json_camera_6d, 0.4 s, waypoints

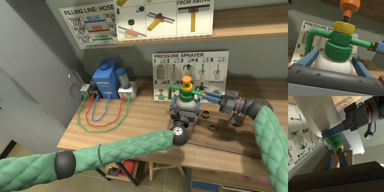R 278 -2 753, -84 -28 47, -54 54 -65, 16. L 214 13 833, 32 -75 58, 93 12 -35, 104. Base. Camera 842, -19 -65 -73
{"right": {"position": [0.278, -0.002, 0.753], "rotation": [0.072, 0.795, 0.603, -0.537, 0.540, -0.648], "gripper": 0.016}, "left": {"position": [0.214, 0.013, 0.833], "rotation": [-0.197, -0.650, -0.734, 0.927, 0.119, -0.355], "gripper": 0.104}, "base": [0.000, 0.000, 0.000]}

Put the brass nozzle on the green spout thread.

{"right": {"position": [0.278, -0.002, 0.755], "rotation": [-0.383, 0.912, -0.145, -0.382, -0.299, -0.874], "gripper": 0.000}, "left": {"position": [0.214, 0.015, 0.834], "rotation": [-0.195, -0.654, -0.731, 0.927, 0.120, -0.355], "gripper": 0.090}, "base": [0.000, 0.000, -0.001]}
